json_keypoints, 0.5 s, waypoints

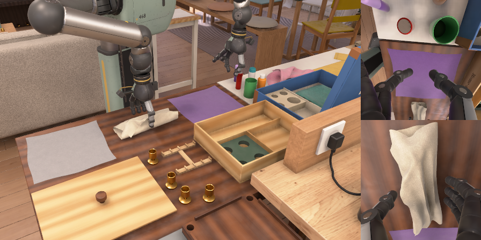R 363 -258 844, 0 0 -100, -96 27 0, 92, tips 0 -56 145, 23 54 146, 0 54 146, -23 54 146. L 452 160 925, -2 -9 -100, 97 -26 0, 30, tips 0 25 144, 23 -102 129, 0 -23 147, -23 -102 129. Base. Camera 1177 -901 1505, -58 60 -55, 72 70 0
{"right": {"points": [362.9, -258.5, 964.3, 417.1, -273.1, 844.4, 309.2, -243.1, 844.2], "thumb": [0.0, -55.6, 145.1], "index": [23.0, 53.9, 146.4], "middle": [0.0, 54.0, 146.4], "ring": [-23.0, 53.8, 146.4]}, "left": {"points": [454.5, 170.2, 1044.9, 476.0, 153.0, 925.4, 427.5, 166.0, 925.4], "thumb": [0.0, 25.0, 144.4], "index": [23.0, -102.4, 129.5], "middle": [0.0, -22.9, 146.6], "ring": [-23.0, -102.5, 129.3]}, "base": [0.0, 0.0, 0.000]}

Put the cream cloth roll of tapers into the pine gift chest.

{"right": {"points": [362.7, -257.9, 944.0, 416.8, -272.8, 824.0, 308.8, -241.8, 824.1], "thumb": [0.0, -56.0, 145.1], "index": [23.0, 54.0, 146.3], "middle": [0.0, 54.1, 146.3], "ring": [-23.0, 53.7, 146.1]}, "left": {"points": [454.5, 170.4, 1044.9, 476.0, 153.1, 925.4, 427.5, 166.1, 925.4], "thumb": [0.0, 25.1, 144.4], "index": [23.0, -102.6, 129.5], "middle": [0.0, -23.1, 146.5], "ring": [-23.0, -102.4, 129.4]}, "base": [0.0, -0.1, 0.000]}
